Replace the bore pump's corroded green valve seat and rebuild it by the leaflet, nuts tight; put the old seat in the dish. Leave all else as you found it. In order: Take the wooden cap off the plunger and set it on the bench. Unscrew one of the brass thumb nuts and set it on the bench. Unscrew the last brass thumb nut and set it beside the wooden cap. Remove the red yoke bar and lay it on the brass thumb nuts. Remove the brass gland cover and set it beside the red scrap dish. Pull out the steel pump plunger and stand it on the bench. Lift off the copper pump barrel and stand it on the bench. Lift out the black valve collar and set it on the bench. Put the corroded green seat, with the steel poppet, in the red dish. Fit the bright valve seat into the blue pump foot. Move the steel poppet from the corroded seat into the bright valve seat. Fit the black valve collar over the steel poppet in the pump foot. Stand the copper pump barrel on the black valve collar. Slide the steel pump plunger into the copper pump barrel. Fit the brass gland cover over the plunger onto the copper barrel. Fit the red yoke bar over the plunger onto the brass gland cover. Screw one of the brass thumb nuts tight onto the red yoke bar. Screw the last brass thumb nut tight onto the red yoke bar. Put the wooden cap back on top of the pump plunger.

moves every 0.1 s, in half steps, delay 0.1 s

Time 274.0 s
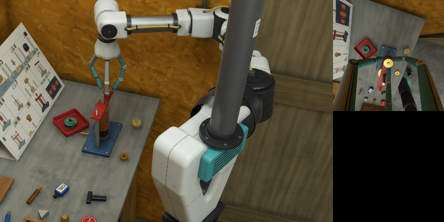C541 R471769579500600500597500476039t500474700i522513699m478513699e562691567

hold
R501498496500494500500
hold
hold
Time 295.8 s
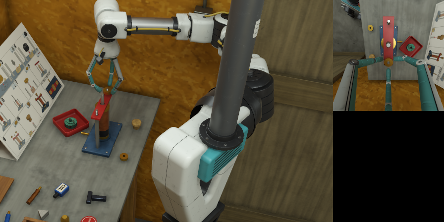C541 R471768579500600500410500543038t500475700i522512700m478513699e562697566

R501496496500364500500
R501496496500364500500
R501498496500362500500
R501498496500362500500
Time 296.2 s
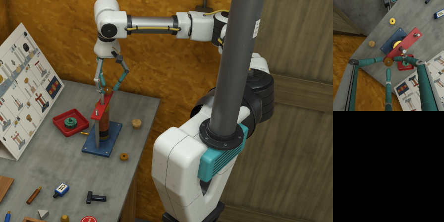C541 R471768579500600500403500477038t500475700i522512700m478513699e562695566

R500498498500362500500e498492502
R501496496500362500500
R500496498502362500500
R501496496502362500500
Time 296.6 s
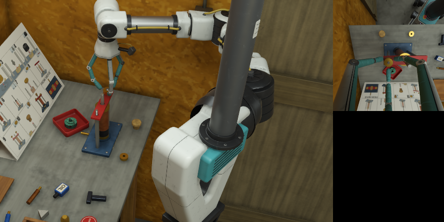C541 R471767579500600500447500415038t500475700i522512700m478513699e562694566

R501498496500362500500
R501498496500364500500e502494500
R501498496500364500500
R500500498500362500500
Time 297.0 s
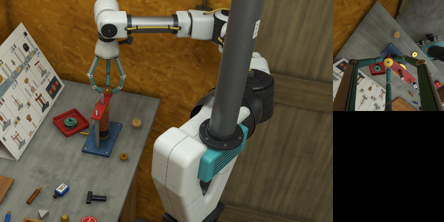C541 R471768579500600500522500402038t500475700i522512700m478513699e562693566

R500504498500362500500e504494501
R498508498500362500500
R499512496500362500500
R501510496500386500500
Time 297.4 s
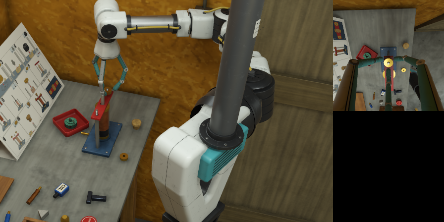C541 R471769579500600500584500446038t500475700i522512700m478513699e562693566

R501506496500428500500
hold
hold
hold
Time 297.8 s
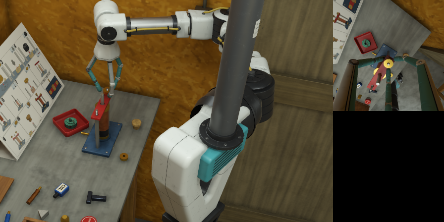C541 R471770579500600500599500484038t500475700i522512700m478513699e561693566

hold
Rt500503500i497499500m502499500
R501496496500502500500t500505500i495498500m504498500
R501496496500508500500t500505500i495497500
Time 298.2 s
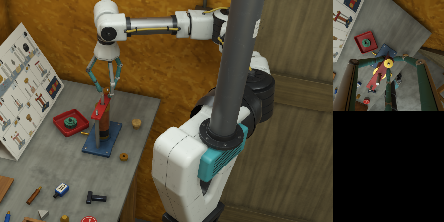C541 R471770579500600500599500484033t500478700i520511700m480512699e561693566

R501496496500518500500t500505500i495497500m504498500
R500498498502536500500t500505500i495497500m504498501
R500498498502556500500t500501500i499500500e502498500
R501498496500586500500t500506498i492496497m505496498
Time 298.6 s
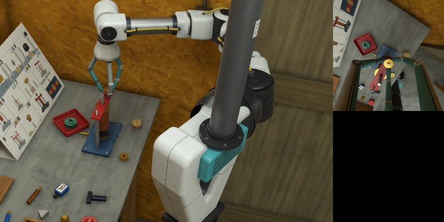C541 R470770579500600500595500468027t500481700i518510701m483510700e562693566

R501498496500610500500t500517494i478488491m519488491
R500498498500626500500t500523491i470484487m526484487
R501496496500634500500
R501496496502636500500m525484489e506504499
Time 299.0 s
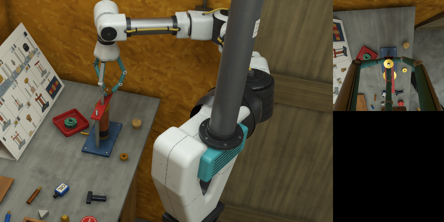C541 R470770579500600500555500417023t500483699i516509700m485510699e562694566

R501496496502638500500
R501496496500636500500
R501496496500638500500
R501496496500638500500e504506499
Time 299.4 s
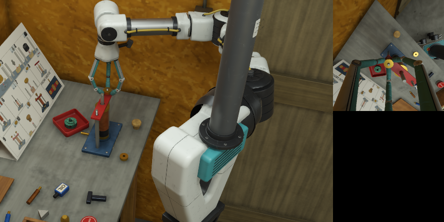C541 R471770579500600500481500402023t500483699i516509699m485510699e562695566

R501496496500638500500
R501496496500636500500
R501496496500636500500
R501496496500636500500e500504500
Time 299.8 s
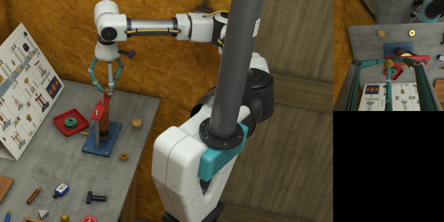C541 R471770579500600500418500443023t500483699i516509699m485510699e562697566

R499496496500638500500
R499496496500638500500
R499496496500634500500
R499496496502616500500
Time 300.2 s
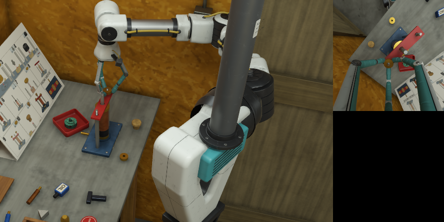C541 R471770579500600500403500525023t500482699i516509699m485509699e562698566

R501496496502594500500
R501496496500578500500t500524491i468483485m529482486
R501496496500572500500t500522492i471484487m527483487e500500500
R498496498500570500500t500521493i472485488m525484488
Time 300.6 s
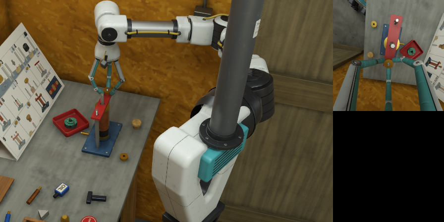C541 R471770579500600500421500562023t500483699i516509699m485509699e562699566

R499496496500568500500
R499496496500568500500
R500496498500568500500t500522492i470484487m527482487
R500496498500568500500t500521493i472485488m525483488
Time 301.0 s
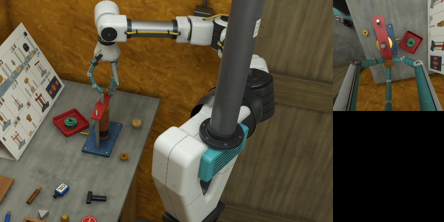C541 R471770579500600500451500587023t500482699i516509699m485510699e562699565

R501496496500568500500t500524492i468484486m529481486
R501496496500568500500t500527490i464482483m532479483
R498496498500568500500t500529488i461480480m535476481e500500500
R498496498500568500500i460481480m534475481
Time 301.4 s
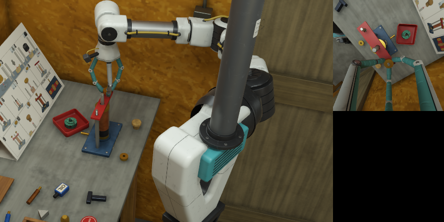C541 R471771579500600500487500599023t500483699i517507699m486511699e562700565

R498496498502566500500i459482480
R498496498502554500500t500529489i459484481m532474482
R500496498500540498500t500525491i463488484m528473484
R502496498500530500500t500527490i461490483m529469482
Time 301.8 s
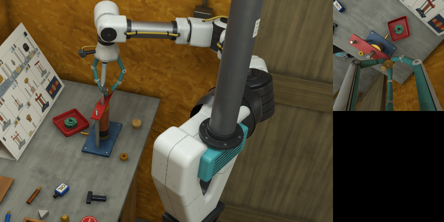C541 R470771579500600500521500598023t500483698i517503699m488515699e562701565

R502496498500526500500t500528489i458490481m530466480
R503496496500524500500i458492482m529465481
R503496496500524500500i458493482m528464481
R501496496500500500500i457494481m527463480
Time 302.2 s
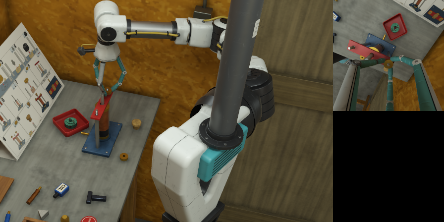C541 R470771579500600500532500595022t500483698i517503699m488515699e562701565

hold
Ri457496482m527461480
hold
Rt501528489i457496482m527460480
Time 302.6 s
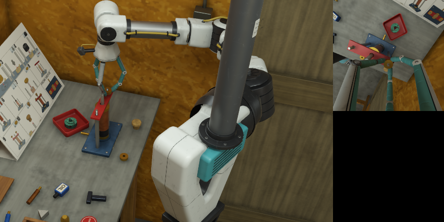C541 R470771579500600500528500596022t500483698i516504699m487514699e562701565

Rt501527490i459494483m528463480
Rt500513496i481495494m515485493
Rt500499500i500499500m501500500
Ri501500500m499500500
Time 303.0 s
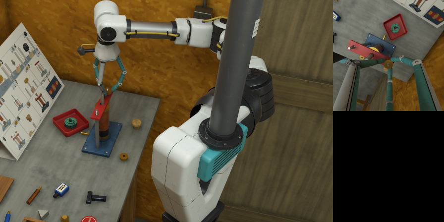C541 R470770579500600500528500596024t500482699i517504699m486515699e562701565

Rt500499500i501501500m498500500
R501490496t500499500i500502500m498500500
R500478498t500497500i501502500m497501500
R503460492502494500500t500491500i507508499m493501500
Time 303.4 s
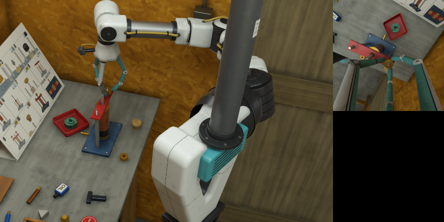C541 R470769579500600500529500596030t500480699i520506700m484516699e562701565

R506444485502484500500t500493500i507509499m493500500
R515434466500462500500i504506500m495499500
R525434443500434498500m498498500
R534446424500410498500t500499500m499499500
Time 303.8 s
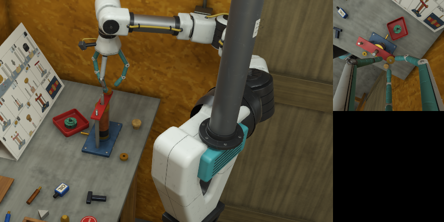C541 R472760575500600500511500599044t500473699i526514699m476515699e564697566

R539462415500396498500t500499501i499500500e536478503
R544480412500390498500
R544498410498388498500
R544524410498390498500
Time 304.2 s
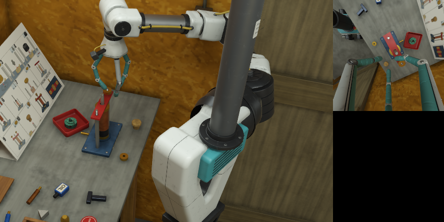C541 R480756559500600501446499584044t500472700i525514699m476515699e570695566

R542552413498394498500
R536580421498406500500
R531600432498418500500
R527616445498434500500
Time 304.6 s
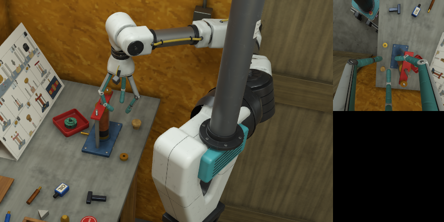C541 R485767548500600501413500550044t500472700i525514699m476515699e574699565

R521624457500448500500e518540489
R515626468500462500500
R512626476500474500500
R509614483500482500500
